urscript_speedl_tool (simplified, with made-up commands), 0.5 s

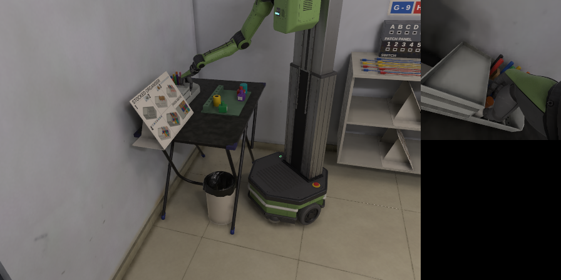R -203 843 2003, -1 100 2, -84 -2 54, 31, tips 15 24 124, 24 70 125, 7 70 125, -10 41 65. Base. Camera 1628, -3 53 85, 100 6 0

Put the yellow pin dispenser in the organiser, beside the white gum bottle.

speedl(in_tool([0.012, -0.022, -0.111, -0.08, -0.03, 0.02]), a=5)
rq_move(173)
set_thumb([0.000, 0.000, 0.000])
set_index([0.000, 0.000, 0.000])
set_middle([0.000, 0.000, 0.000])
set_ring([0.000, 0.000, 0.000])
set_base([0.000, 0.000, 0.000])
